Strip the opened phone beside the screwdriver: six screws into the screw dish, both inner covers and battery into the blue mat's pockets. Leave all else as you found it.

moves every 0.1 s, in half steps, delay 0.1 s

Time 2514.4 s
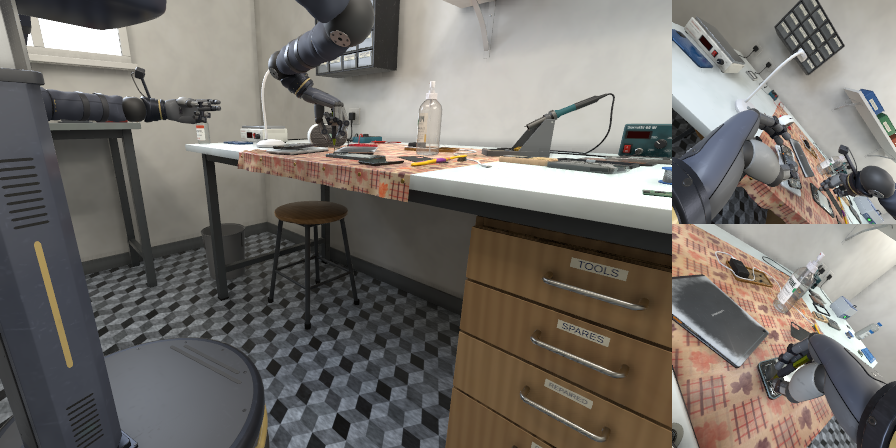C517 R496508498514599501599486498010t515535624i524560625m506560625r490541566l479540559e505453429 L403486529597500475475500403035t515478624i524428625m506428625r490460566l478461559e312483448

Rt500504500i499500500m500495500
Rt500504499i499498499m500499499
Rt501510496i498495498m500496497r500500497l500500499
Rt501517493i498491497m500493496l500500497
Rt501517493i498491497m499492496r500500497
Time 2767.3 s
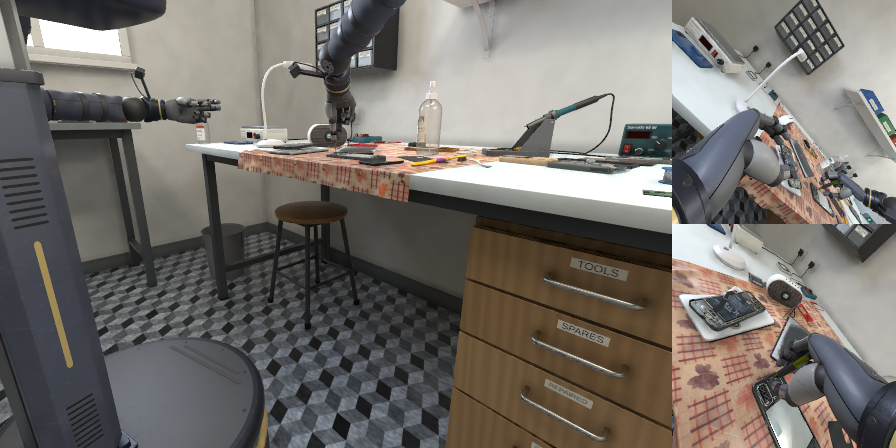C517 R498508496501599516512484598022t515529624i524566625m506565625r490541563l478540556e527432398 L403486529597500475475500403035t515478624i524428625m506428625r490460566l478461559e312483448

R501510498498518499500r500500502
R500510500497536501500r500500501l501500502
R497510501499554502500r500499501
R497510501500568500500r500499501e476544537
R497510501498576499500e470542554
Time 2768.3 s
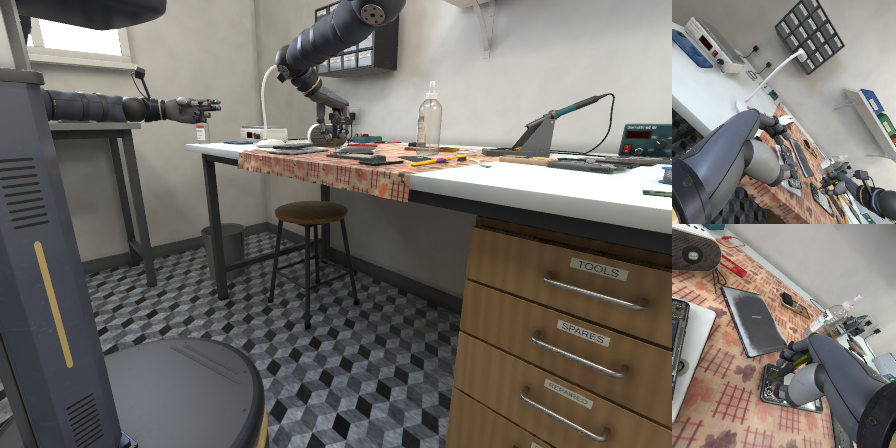C517 R497508497513599509588485546022t515528624i524566625m506565625r490540566l479539559e515448416 L403486529597500475476500403035t515478624i524428625m506428625r490460566l478461559e312483448

R498510503497562501500e450528551
R499510502498546499500e462518537
R500510500500526500500
hold
hold
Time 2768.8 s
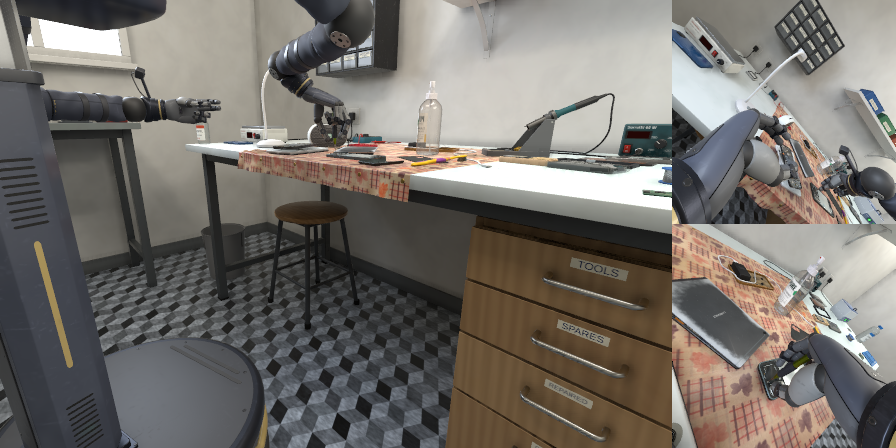C517 R497508498515599502599485499022t515528624i524566625m506565625r490540566l479539559e505454428 L403486529597500475475500403035t515478624i524428625m506428625r490460566l478461559e312483448

hold
hold
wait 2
Rt500504500i500496500m500496500
hold
Rt500504500i500496500m500496500
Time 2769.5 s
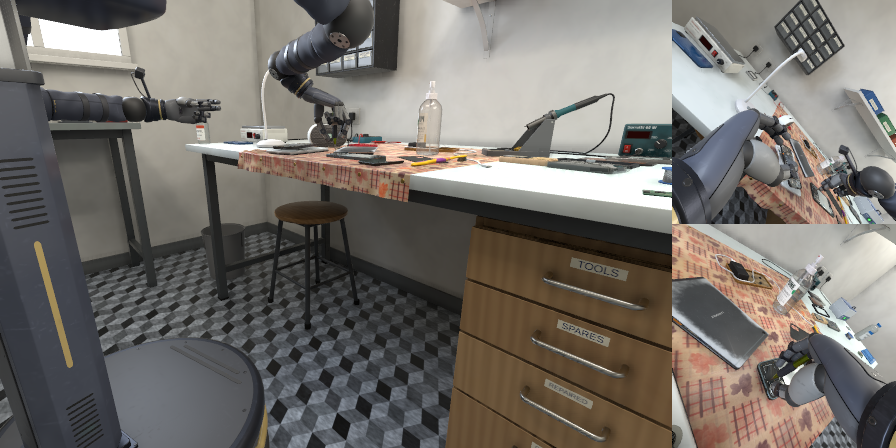C517 R497508498515599502599485499019t515530624i524564625m506564625r490540566l479539559e504454428 L403486529597500475475500403035t515478624i524428625m506428625r490460566l478461559e312483448

Rt500504500i500496500m500496500
Ri500496500m500496500
Rt500504500i500496500m500496500
Rt500504500i500496500m500496500
Rt500502499i499499499m500499499
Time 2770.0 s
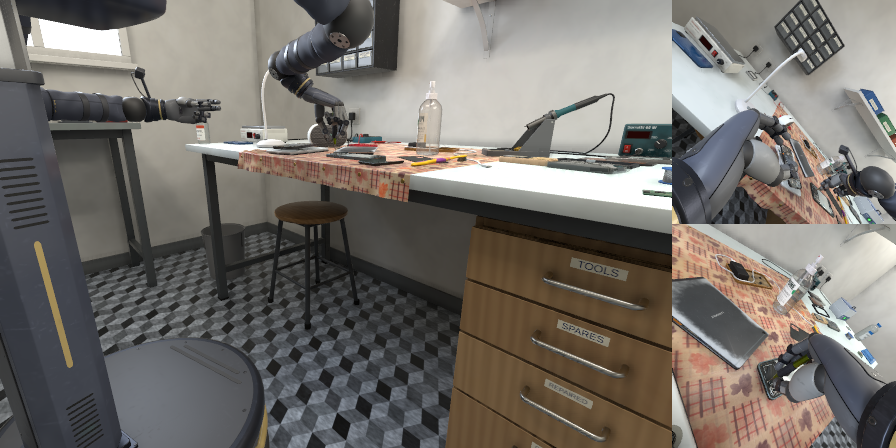C517 R497508498515599502599485499008t515536624i524559625m506558625r490540566l479539559e504454428 L403486529597500475475500403035t515478624i524428625m506428625r490460566l478461559e312483448

Rt500507497i499497498m500497498r500500498l500500498
Rt501513495i498494498m500494497r500500497
Rt501515494i498492497m500493496l501500497
Rm499493497r500500497
R501510498t501515495i499492497m499493497r500500497l501500498
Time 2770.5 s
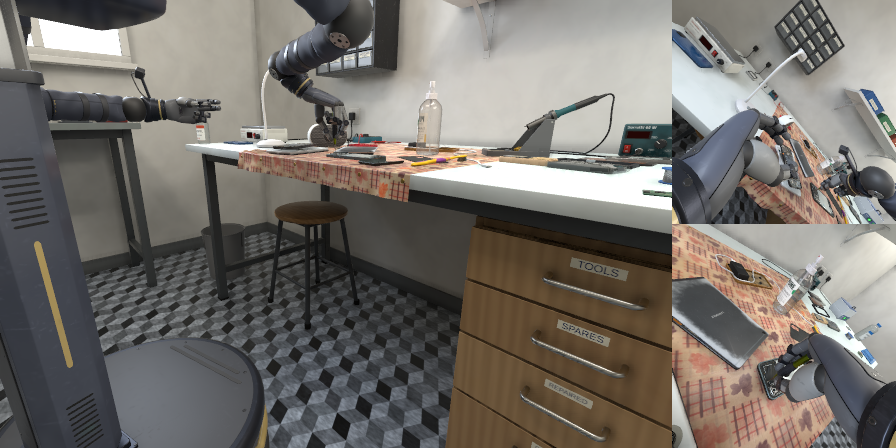C517 R497508498515599502599485499004t515538623i523558625m507557624r490540563l479540557e504454428 L403486529597500475475500403035t515478624i524428625m506428625r490460566l478461559e312483448

R502512497l500500498
R502514497r500500497l500500498
R504514498497496501500l500500498
R504514498497490501500
R504514498499486502500i498491497m500496498r500501497l500501498
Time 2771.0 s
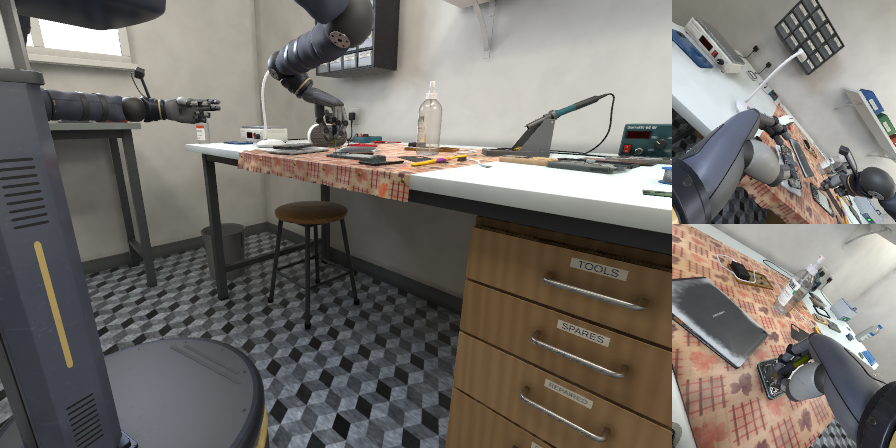C517 R497508498515599502599485501002t515539623i524558625m506554624r490540559l479540554e505454428 L403486529597500475475500403035t515478624i524428625m506428625r490460566l478461559e312483448

R504514498499484502500
R503514495498482499500
R503514495498478499500
R505514496499474502500r499501499l500501499
R505514496499472502500
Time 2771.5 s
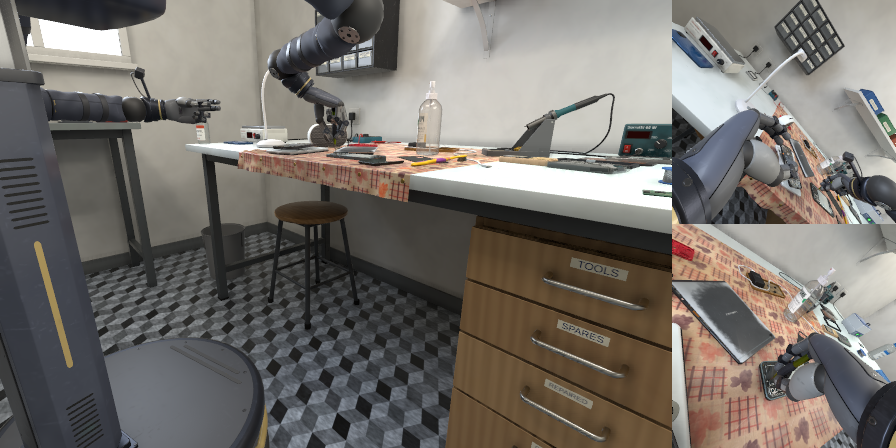C517 R497508497515599505597484519002t515539623i524558625m506554624r490541557l479541552e508452424 L403486529597500475475500403035t515478624i524428625m506428625r490460566l478461559e312483448

R503514495497472501500
R503514495497472501500m500497499r500502499
R503514495497470501500e522486474
R505514496500470500500e522484474
R505514496500470500500t501515494i497490496m500495498
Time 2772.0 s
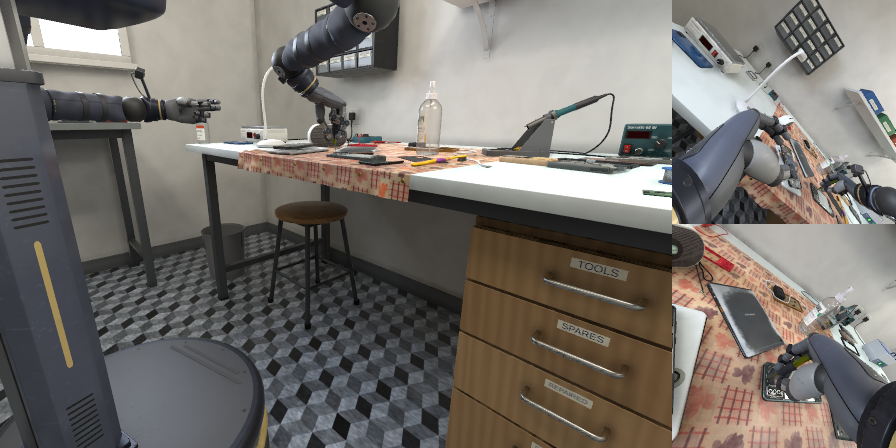C517 R497508497513599508588484544002t515539623i525558625m506554624r490543556l478542551e514449418 L403486529597500475475500403035t515478624i524428625m506428625r490460566l478461559e312483448

R503514495497470501500
R504514498497470501500
R505514496497470501500
R505514496499470502500
R505514496499470502500
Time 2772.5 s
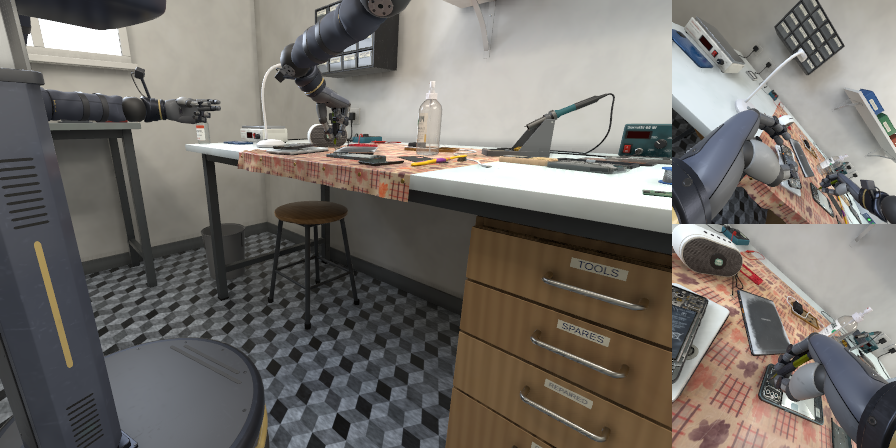C517 R497508497511599512572484567002t515539623i524558625m506554624r490543556l478542551e519445410 L403486529597500475475500403035t515478624i524428625m506428625r490460566l478461559e312483448

R505514496497470501500
R505514496497470501500e514482478
R504514498498470499500m500497499e514482478
R504514498500470500500e511486479
R505514496499470502500
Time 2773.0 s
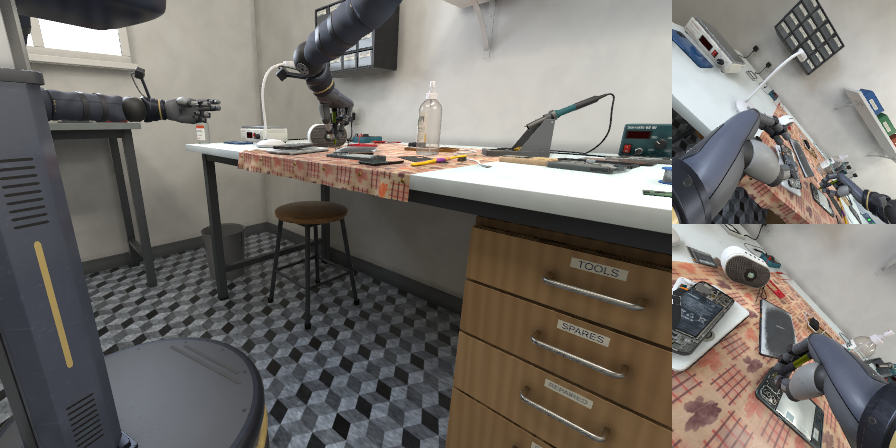C517 R497508497507599514550484585002t515539623i524558625m506554624r490543556l478542551e523441404 L403486529597500475475500403035t515478624i524428625m506428625r490460566l478461559e312483448

R505514496497470501500
R504514498497472501500
R506514499497474501500
R504514498499476502500
R504514498500480500500
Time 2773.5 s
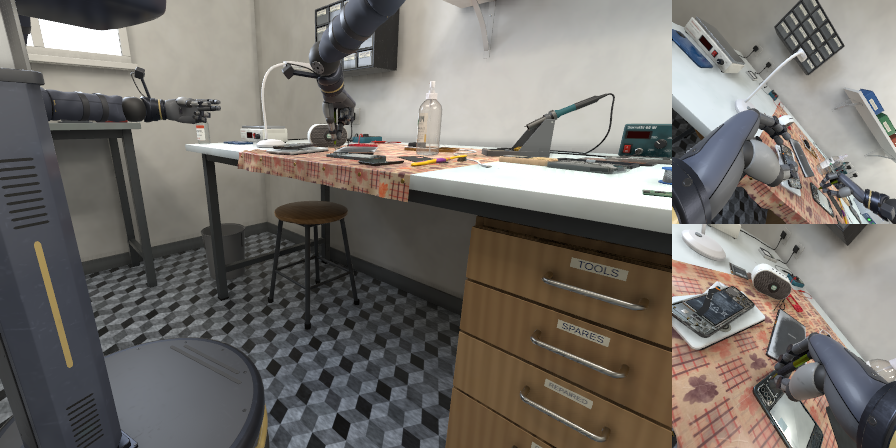C517 R498508497503599515526484595002t515539623i524558625m506554624r490543556l478542551e526436399 L403486529597500475475500403035t515478624i524428625m506428625r490460566l478461559e312483448

R504514498498484499500
R504514498497486501500
R504514498497488501500
hold
R503514499500496500500
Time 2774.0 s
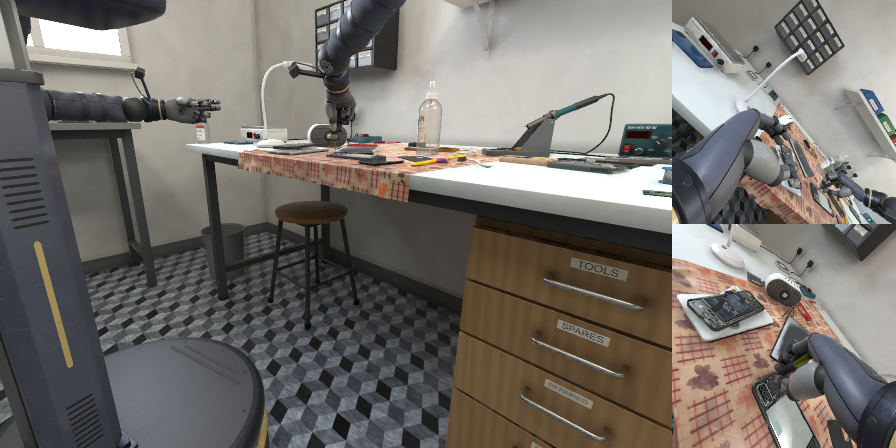C517 R498508496501599516513484598002t515539623i524558625m506554624r490543556l478542551e527433398 L403486529597500475475500403035t515478624i524428625m506428625r490460566l478461559e312483448

hold
R504514498497500501500
hold
hold
hold
R501512498
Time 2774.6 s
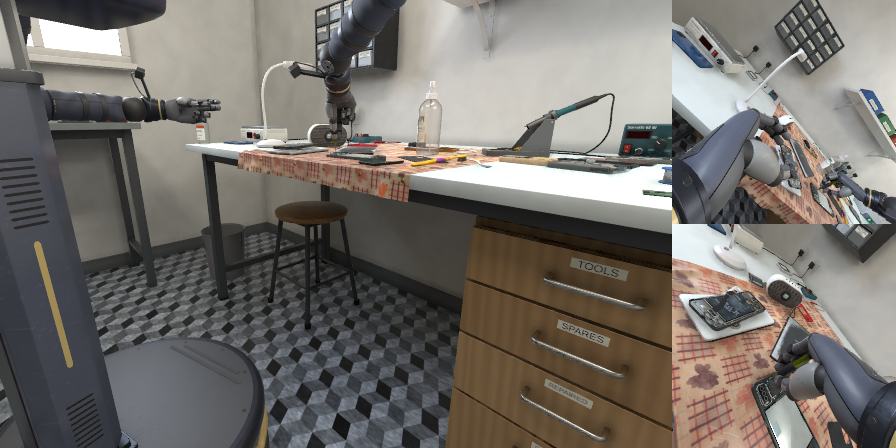C517 R498508496501599516511484598002t515539623i524558625m506554624r490543556l478542551e527432398 L403486529597500475475500403035t515478624i524428625m506428625r490460566l478461559e312483448

R501510498t500515494i498489496
R502508501
R502506501
R500504500
R500502500
hold
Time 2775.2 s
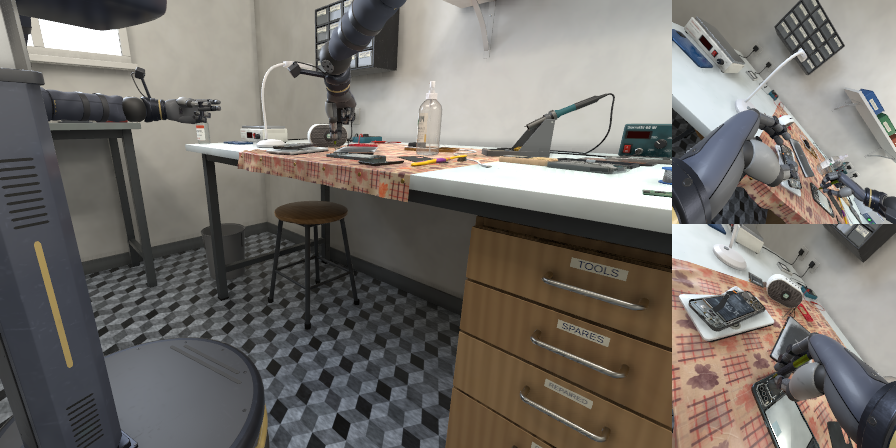C517 R498508497501599515512485598002t515539623i524558625m506554624r490543556l478542551e527432398 L403486529597500475475500403035t515478624i524428625m506428625r490460566l478461559e312483448

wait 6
R502500501
R502498501
hold
R500496500
hold
R500496500
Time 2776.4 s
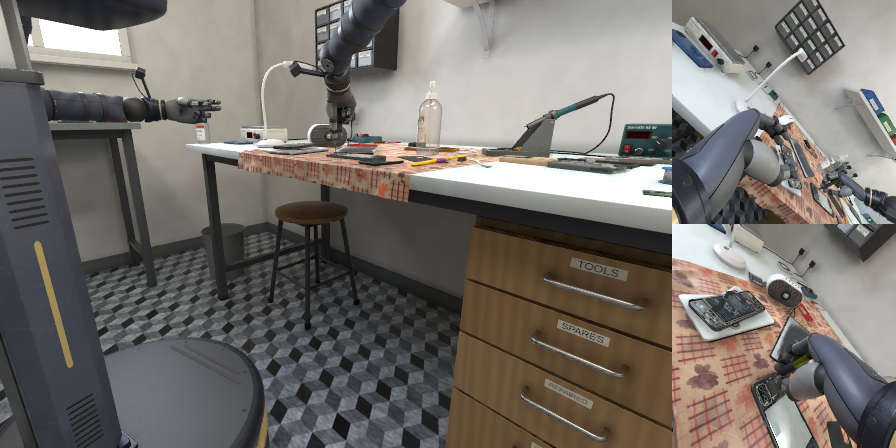C517 R498507497501599515512485598002t514539623i524558625m506554625r490543556l478542551e527432398 L403486529597500475475500403035t515478624i524428625m506428625r490460566l478461559e312483448

hold
R500496500
hold
hold
Rt502515495i497488496
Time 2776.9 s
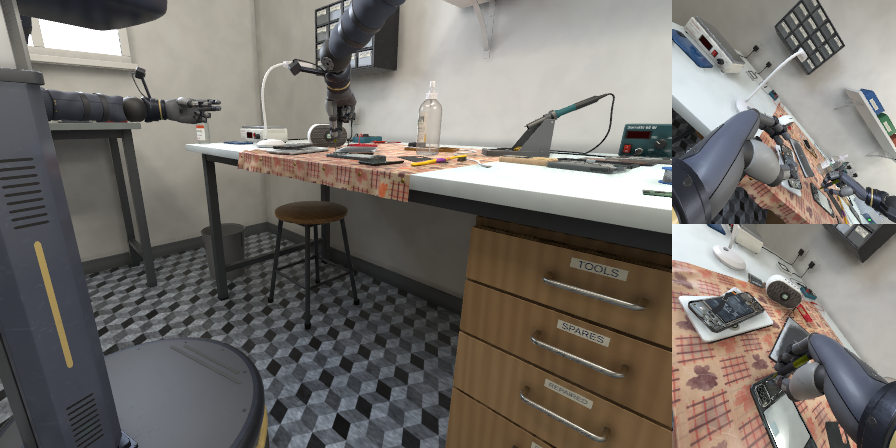C517 R498506497501599515512485598002t514539623i524558625m506554625r490543556l478542551e528432398 L403486529597500475475500403035t515478624i524428625m506428625r490460566l478461559e312483448

R500500500
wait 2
Rt502514495i498489496
Rt502513495i498490496
Rt502512496m501497499
Rt502511496
Rm500498499
Rt501510496i498491497
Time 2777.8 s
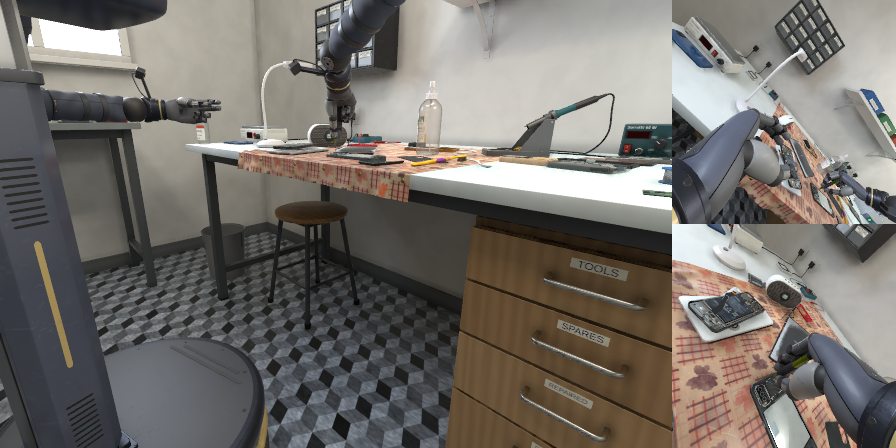C517 R498506497501599515512485598003t515539624i524558625m506555625r490543556l478542551e528432398 L403486529597500475475500403035t515478624i524428625m506428625r490460566l478461559e312483448

R500498500t501510497e502494501
R502490497500502500500e503488499
R505482489500508500500t502512496i497490496m500497499
R511486472503520499500
R519494453504530498500t502510496i498491496m500498499
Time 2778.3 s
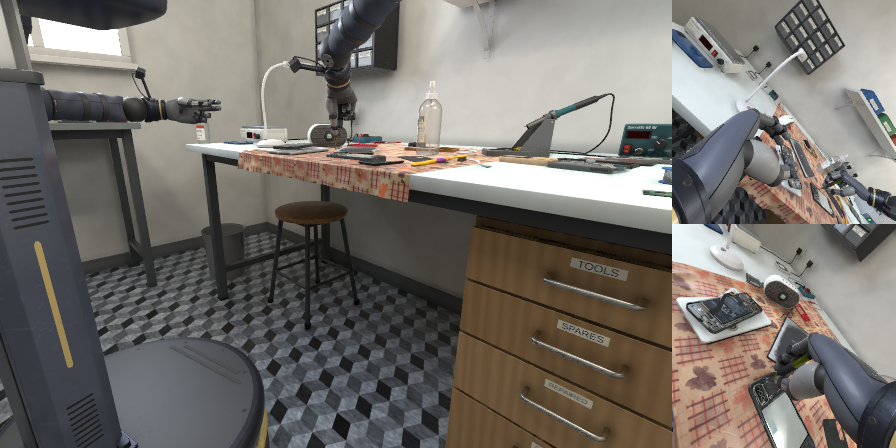C517 R499504496501599515514485598003t515539624i524558625m506555625r490543556l478542551e528430397 L403486529597500475475500403035t515478624i524428625m506428625r490460566l478461559e312483448

R521498445507536497500i498491497
R523500446508538498500t501509497m501499500
R523502446506536499500t502512496i497490496m500498499
R523502446506536499500t502514495i497489495m500497498
R523502446507536497500t502513496i498489496m500497499e498504470
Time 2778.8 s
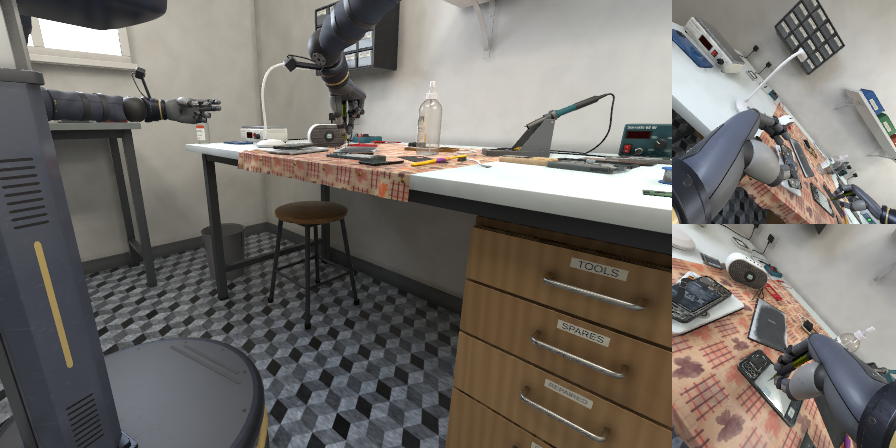C517 R505504482508598519545479587003t515538624i524558626m506555625r490543556l478542551e528434384 L403486529597500475475500403035t515478624i524428625m506428625r490460566l478461559e312483448

R521502445507536497500
R521500445506536499500t502515495i498488496m500496499
R523500446506536499500t502513495i497489496m500496498
R522502448506536499500t502510496i497491496m500498498
R520502446506536499500t501508497i498493497m500499499
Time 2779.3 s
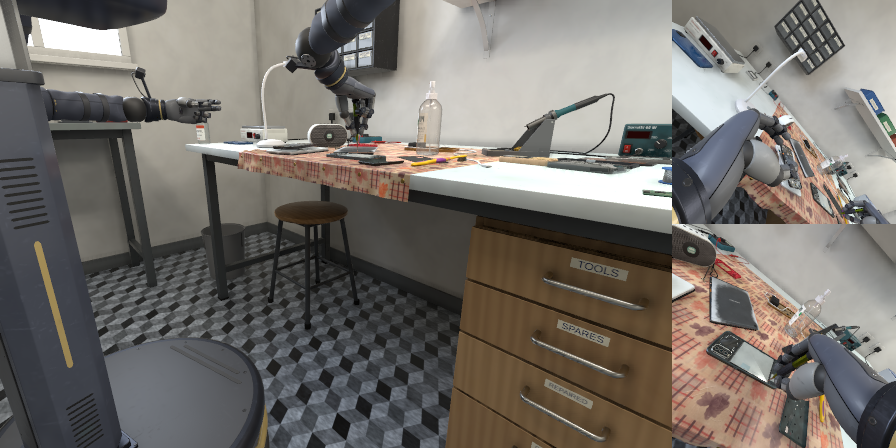C517 R511504466517596521571473565002t515539624i525557626m506555625r490543556l478542551e527436376 L403486529597500475475500403035t515478624i524428625m506428625r490460566l478461559e312483448

R523502446506536499500t501506498m500501500
R522500448507536497500t502509497i498491497m500499500
R522502448505538496500t502513495i497489496m500496499
R522502448504536498500t502514495e500500493
R517506459504528500500
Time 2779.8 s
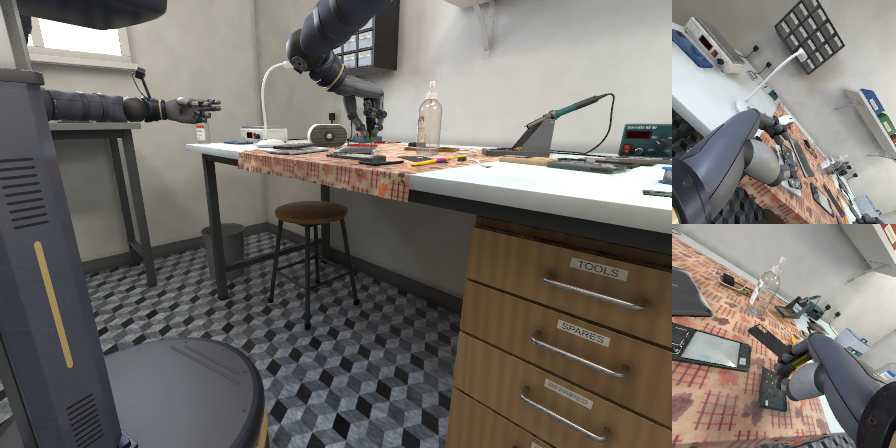C517 R518504451526595520589469534003t515538624i524557625m506555625r490543556l478542551e526438371 L403486529597500475475500403035t515478624i524428625m506428625r490460566l478461559e312483448

R512512470503520499500
R506518483501512498500t502512496i498490497m500497499
R500520496m500498499
R499516502t502511497i498491497
Rt502509497m500499499
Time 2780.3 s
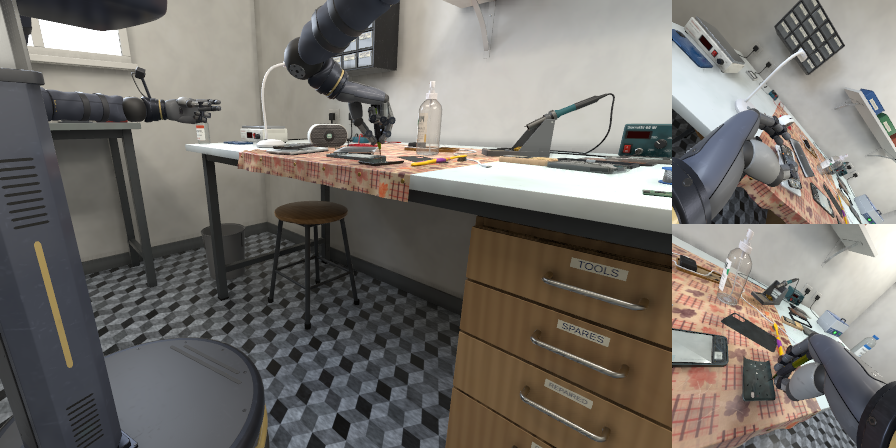C517 R521508444529594518593468518002t515538624i524557626m506554625r490543556l478542551e525439370 L403486529597500475475500403035t515478624i524428625m506428625r490460566l478461559e312483448

R500504500t502508498i498492497
R502504501499500502500t501506499i498494498m501500500
R507502504491500511500t501505499r500500501
R511498509483498520500t501504499i499495498l500500501
R514496511479498522500t501503499i499496499r500499502l501499502
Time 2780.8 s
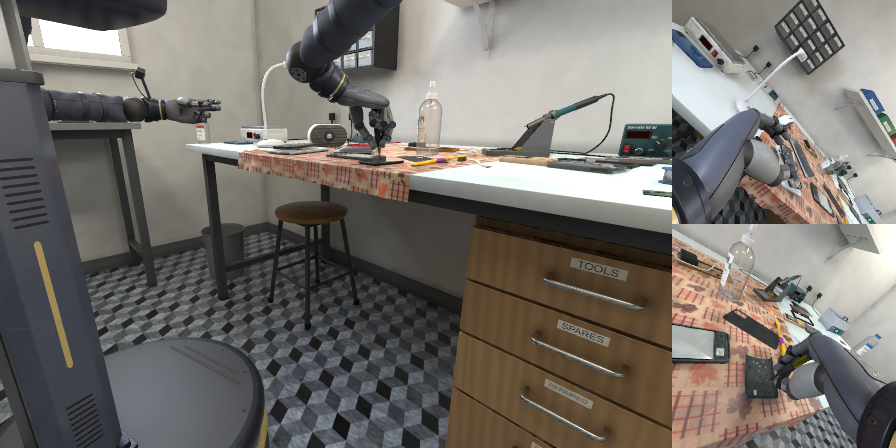C517 R521509445526595515594471519004t515538625i524558626m506555625r490543556l478542551e525439370 L403486529597500475475500403035t515478624i524428625m506428625r490460566l478461559e312483448

R514496511479500522500t501502499r500499503l501499503
R511498512480500523500i499497499m500501500r500499503l501499503
R511500512480498523500t500501500r500499503l500499503
R513500513480498523500r500499503
R513502513480498523500t500503499i499496499m500499500
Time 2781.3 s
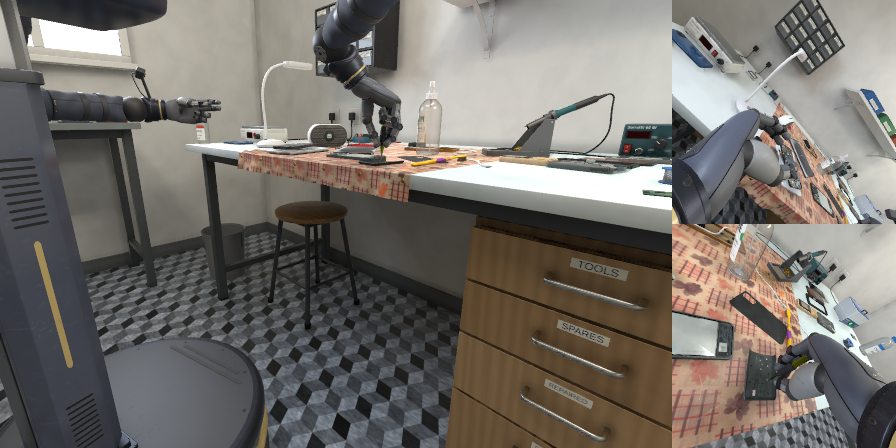C517 R524509447505600495597497524005t515537624i524559626m506555625r490542560l479540555e527435373 L403486529597500475475500403035t515478624i524428625m506428625r490460566l478461559e312483448

R514502511480500523500t500504499e505490525
R512502510481500521500t500503499
R507502507489500514500t500502499m500501500
R502500501i499497499
Rt500501500l501500501
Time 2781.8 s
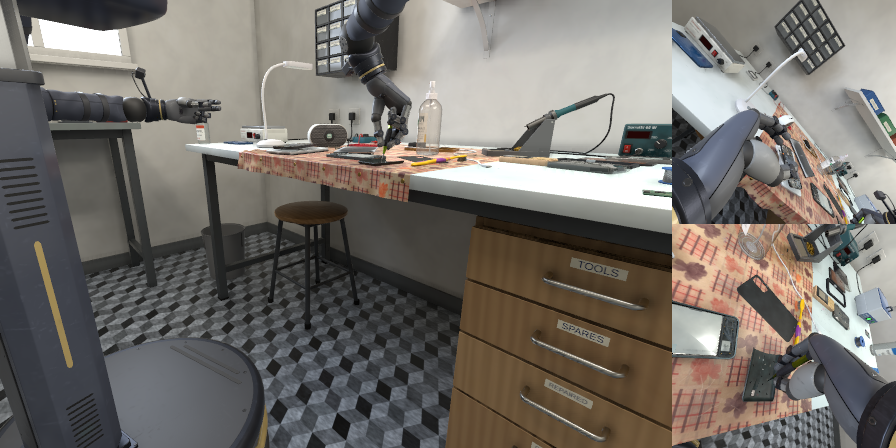C517 R527510449485597479595520523005t515537624i524558626m506555626r490541562l478540556e528433378 L403486529597500475475500403035t515478624i524428625m506428625r490460566l478461559e312483448

Rt501503499i499496498m500499499r500500501
Rt501507498i499494498m500498499r500500499l500500499
Rr500500497l500500498
Rt501510497i498493498m500497499
R498500499t501511496i498492497m500496498r500500497l501501498
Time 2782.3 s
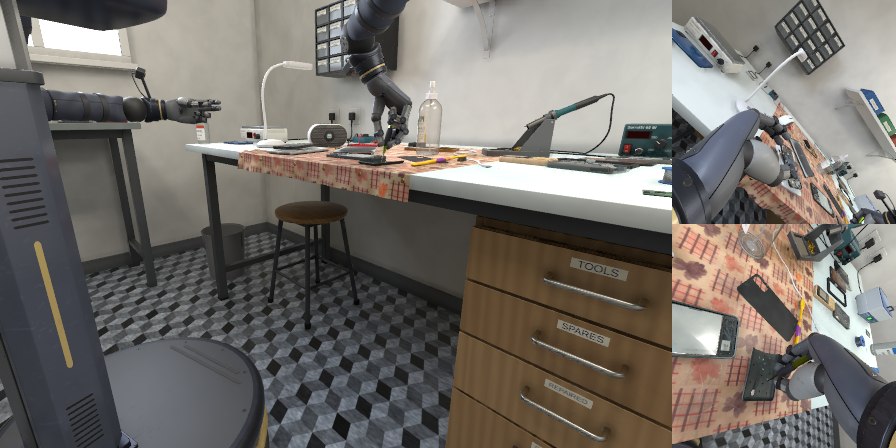C517 R527509449485597479595520523004t515538624i525558626m506555625r490541561l478540555e528433378 L403486529597500475475500403035t515478624i524428625m506428625r490460566l478461559e312483448

R498500496499498497500t501510497r500501497l501501498
R496498495i498493498m500497499l500501498
R496496495t501508497l500501498
R494492494503500495500r499501498
R493488493509500489500t501507498i499494498m500498499l500501499
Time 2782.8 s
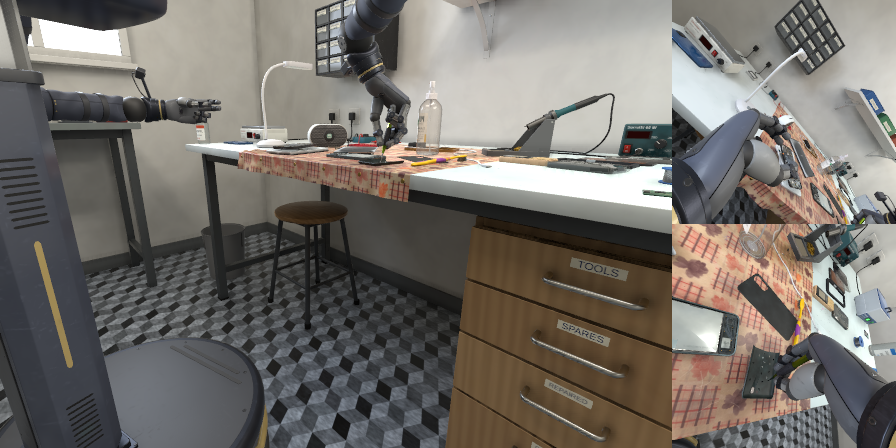C517 R526509448486597479595519524003t515538624i524558626m506555625r490542557l479541552e528433378 L403486529597500475475500403035t515478624i524428625m506428625r490460566l478461559e312483448

R491486492513500487500t501506499r500501500
R491484492513502487500m500499500
Rr500500501l501499501
R498498499501500498500t501504499i498496498r500499502
Rt501503499m500500499r500499502l501499502
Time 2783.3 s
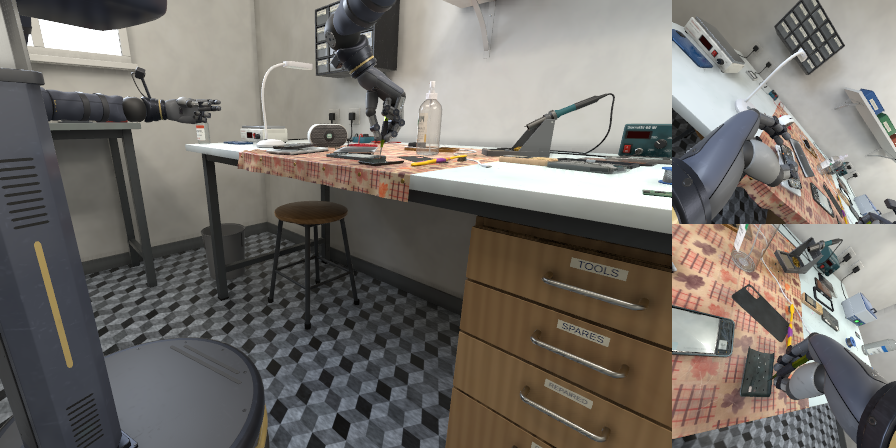C517 R524506447496599488597507524004t515538625i525557626m506555626r490543557l478542552e528432374 L403486529597500475475500403035t515478624i524428625m506428625r490460566l478461559e312483448

Rt501502499i499497499r500499503l500499503
Rm501500500r500499503
Rt500504499i499496499l500499502
Rt501508498i498493498m500497499
Rr500501498l500501498
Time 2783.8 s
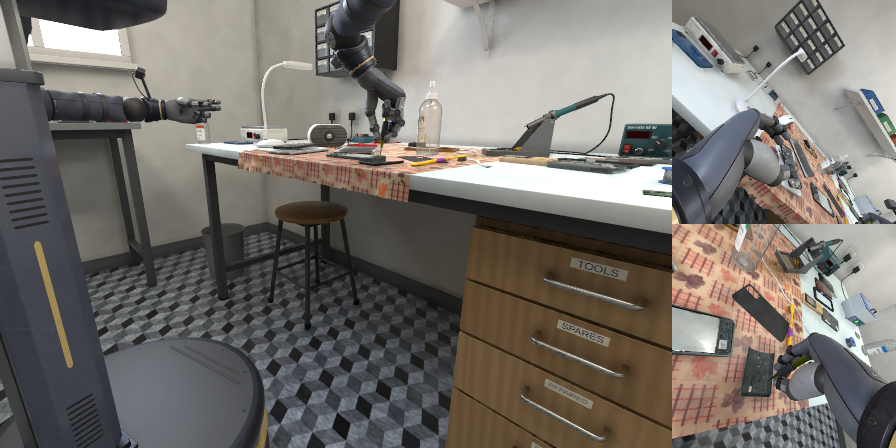C517 R524506447496599488597507524005t515537624i524558626m506556626r490541561l478540555e528432374 L403486529597500475475500403035t515478624i524428625m506428625r490460566l478461559e312483448

Rt501506498i499494498m500498499l501501498
Rt500504498i499495498
Rt500503499m500499500
Rt500503499i499496499m500501500r500500501l500500501
Rt501506498i498494498m500499499
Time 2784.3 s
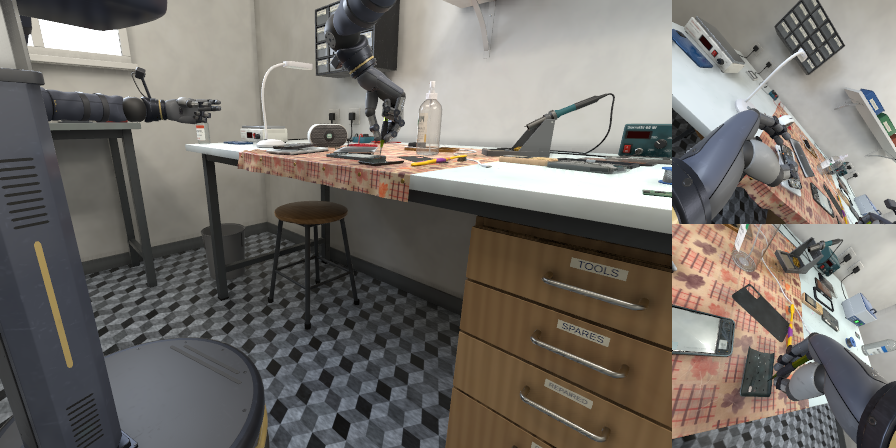C517 R524506447496599488597507524004t515537624i524558626m506555625r490542559l479541553e528432374 L403486529597500475475500403035t515478624i524428625m506428625r490460566l478461559e312483448

Rt501509498m500498499r499500499l500500499
Rt501508498
Rt501510497i498492497m500497499r500501497l500501498
Rt501508498i499493498r500501498
R499498502501500498500t501505498i499494498m500498499
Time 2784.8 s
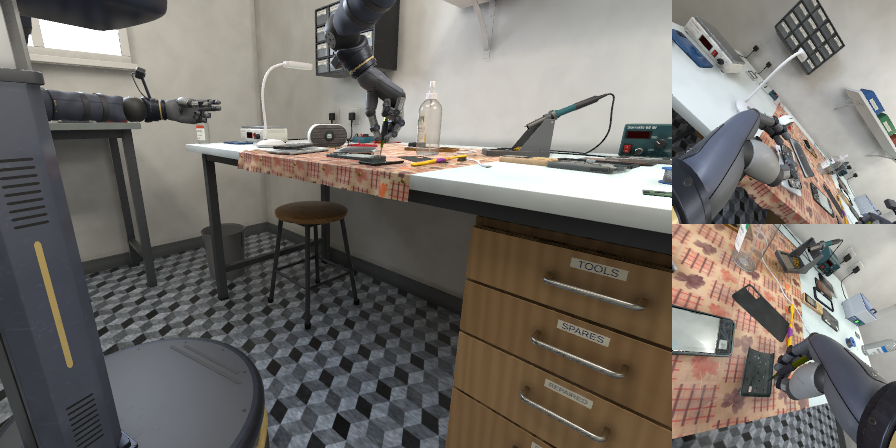C517 R524506447496599488597507524003t515538624i524558626m506555625r490542558l478541553e528432374 L403486529597500475475500403035t515478624i524428625m506428625r490460566l478461559e312483448

R492492512t501504499m500499500
R485486526502500497500t501503499i498496498r500499501l501499501
R478488545504502493500m501500500r500499502l501499502
R470494562507502493500i499496499r500499503
R467500567507502493500t500505499l500499502e492526571
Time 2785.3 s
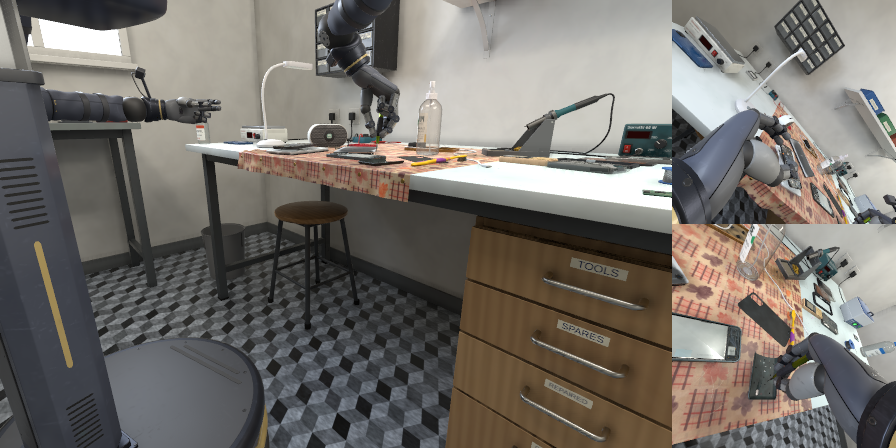C517 R521504453499599490597503524004t515537624i524558626m506555626r490542558l479541553e528434379 L403486529597500475475500403035t515478624i524428625m506428625r490460566l478461559e312483448

R467500567505502492500t500506498i499494498m500498499l500500501e488524573
R465500565506502490500r500500499e484526573
R465500565508502491500t500504499m499499500r500500499e481524571
R467500567507502493500i498495499
R467500567507502493500t501506498i498494498m500498499
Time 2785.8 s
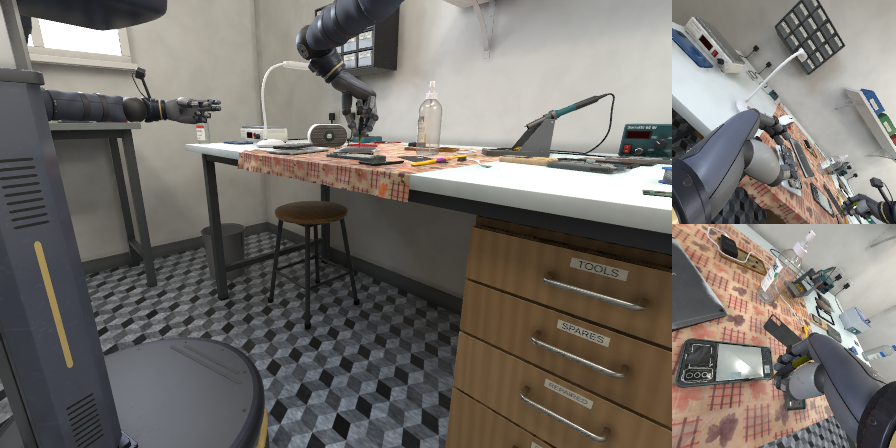C517 R512504471507600496597494522004t515538624i525558626m506555625r490541559l478540554e524442399 L403486529597500476476500403035t515478624i524428625m506428625r490460566l478461559e312483448

R465500565507502493500t501505498i498495498m500499499l500500499
R466500564508502491500t501504499
R474504552507502493500l501500500
R481510537505502496500t501508498i499493498m500498500
R490514520t501511496i499491497m500497499r500501499l500501499e488504523
